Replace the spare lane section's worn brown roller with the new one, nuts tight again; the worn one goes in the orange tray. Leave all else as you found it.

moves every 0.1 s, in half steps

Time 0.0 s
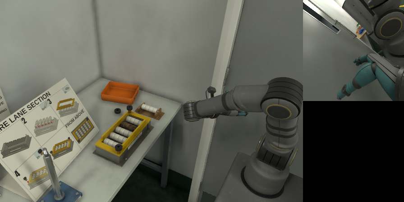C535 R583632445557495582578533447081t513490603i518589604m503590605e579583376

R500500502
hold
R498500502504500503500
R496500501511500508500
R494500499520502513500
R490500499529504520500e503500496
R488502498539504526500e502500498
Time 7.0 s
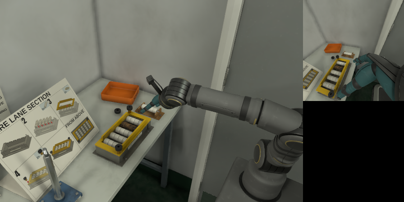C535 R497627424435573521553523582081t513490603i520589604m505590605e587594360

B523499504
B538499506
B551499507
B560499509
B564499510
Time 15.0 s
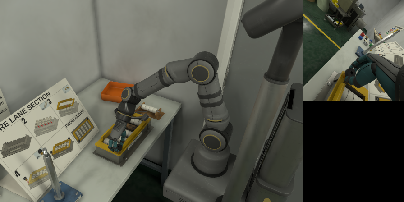C535 R466680427499600501459501409021t514522604i520556606m505555605e536591428

R500498500498364498500t502530488
R502498500498366498500
R502498502498366498500
R502498502498366500500
R500498502498364500500
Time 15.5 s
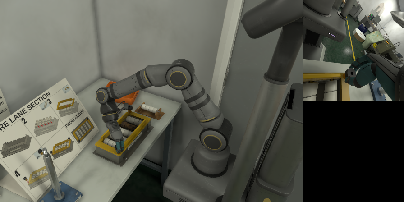C535 R467680426499600500544501410021t512522604i520555605m505555604e523599433

R500498502498370498500
R500498502500388498500
R500498502500412498500
R500498502500448500500
hold
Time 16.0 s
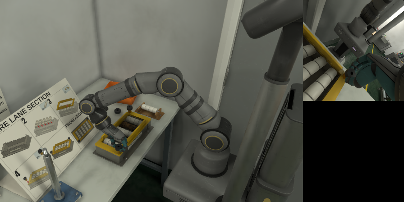C535 R467680426500600500591500458021t512522604i520555605m505555604e514605431

hold
Rt503531487m500488495
R499498504500500500500
hold
hold
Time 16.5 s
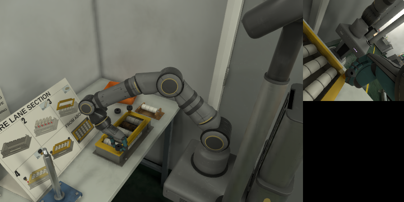C535 R467680426500600501591500460021t512522604i520555605m506555605e514605431

R500498502498504500500t503528489i498484494m499488496
R500498502498508500500t501513496i499493498m500495498
R500498502498518500500t500499500i499500500m501500500
R500498502500530500500i499501500m500501500
R500498502500550500500t500499500i500502500m500502500
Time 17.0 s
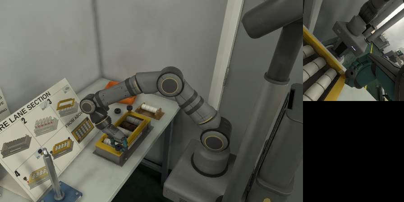C535 R467681426500600500587500451025t511519604i520556606m506556605e514605432

R499498504500570500500t501499500i500503500m500502500
R499496504500596500500t501497500i500504500m500504500
R500494502500616502500t502495500i500507500m500507500
R500494502500630502500t501496500i500505500
R500496502498636502500t501498500m500503500
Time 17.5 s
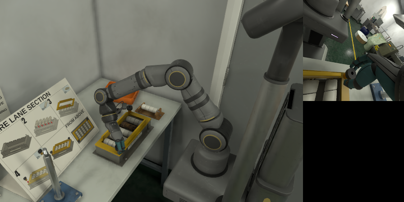C535 R467681426500600501522501402036t513515604i520563606m506564605e525597434

R500496502498636500500
R500496502498636500500
R500496502500636500500t500501500
R500496502500636502500
R502498502500636502500
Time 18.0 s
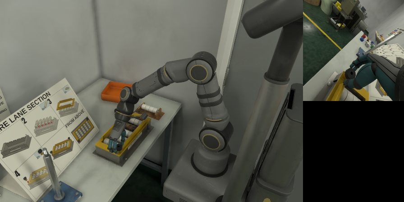C535 R466680426501600500438501421036t513515604i520563606m506564605e538589428

R502498502500632502500
R502498502500618500500
R500498502500602500500
R500500502502588500500
R500500502502574500500
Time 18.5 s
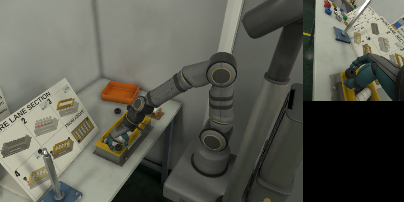C535 R467680427501600500401501489035t513516604i520563606m506564605e551585418

R498498500502562502500
R498496500500552502500
R498496500498548502500
R498498502498548502500e501502466
R498498502500550502500
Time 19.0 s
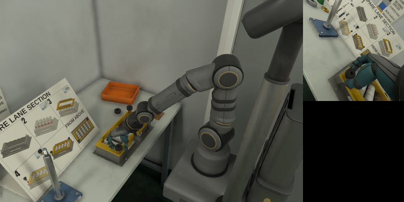C535 R467680427500600500403500526035t513516604i520563606m506563605e554585414

R500498502500562500500
R500500502500576500500
R500500502500588500500e474524397
R500500502500604500500
R500502500500618500500
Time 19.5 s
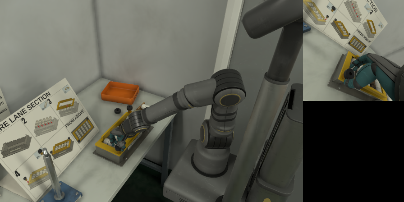C535 R467680427500600500435500576035t513516604i520563606m506563605e551589396

R500504500500630500500
R500504498500634500500e420572410
R500502498500634500500
R500502500498634500500
R500500502498634498500
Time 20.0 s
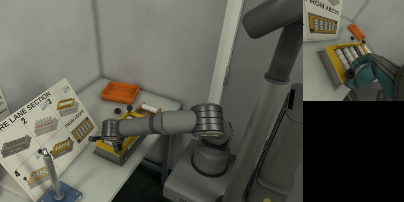C535 R467680427499600500525500597035t513516604i520563606m506563605e535603378

R500500502498634498500e396570507
R500498502498634498500
R500498502498630500500e410546548
R502498502500616500500
R500498502500594500500
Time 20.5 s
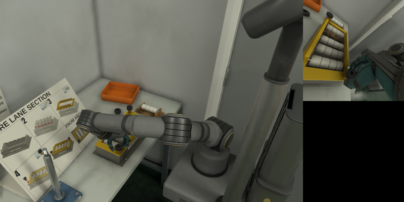C535 R467681426500600501592500539035t513516604i520563606m506563605e515616383

R502496502500560500500
hold
hold
hold
hold
R500498502498498500500t500504500i500494500m500495500
